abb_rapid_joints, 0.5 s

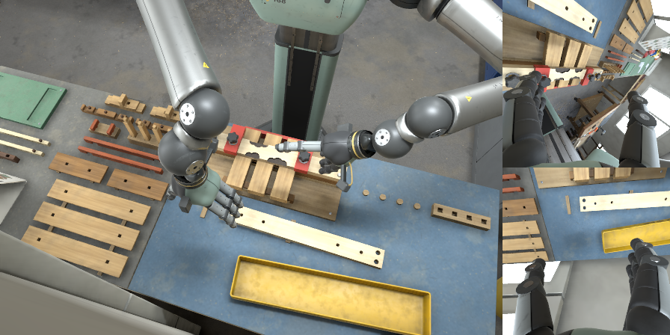R joints 118 2 -127 59 -74 41 54, 654 -79 300, 0 0 -100, 0 100 0, 126, tips 0 -75 145, 23 74 147, 0 74 147, -23 74 147. L joints 77 61 -75 120 -59 20 -100, 450 100 246, -5 -69 -72, 28 -70 65, 126, tips 0 76 145, 23 -74 147, 0 -74 147, -23 -74 147. Torso joints 842. Base. Camera 898 126 1064, -42 -15 -90, -29 96 -3
T_ROB_R: MoveAbsJ [117.7,2.0,-126.8,59.0,-74.0,41.4,53.8], vmax, fine, tool0;
T_ROB_R: g_MoveTo 126.1;
T_ROB_R: Set_thumb [0.0,-75.3,145.1];
T_ROB_R: Set_index [23.0,73.6,146.7];
T_ROB_R: Set_middle [0.0,73.6,146.7];
T_ROB_R: Set_ring [-23.0,73.6,146.7];
T_ROB_L: MoveAbsJ [76.8,60.8,-74.6,120.5,-59.2,20.3,-100.1], vmax, fine, tool0;
T_ROB_L: g_MoveTo 126.1;
T_ROB_L: Set_thumb [0.0,75.7,144.9];
T_ROB_L: Set_index [23.0,-74.1,146.5];
T_ROB_L: Set_middle [0.0,-74.1,146.5];
T_ROB_L: Set_ring [-23.0,-74.1,146.5];
Set_torso [842.2];
Set_base [0.0,0.0,0.0];

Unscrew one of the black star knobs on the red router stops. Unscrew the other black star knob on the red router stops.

T_ROB_R: MoveAbsJ [117.7,2.0,-126.7,59.0,-74.1,41.5,53.8], vmax, fine, tool0;
T_ROB_L: MoveAbsJ [95.9,45.8,-95.4,125.1,-56.1,16.6,-91.8], vmax, fine, tool0;
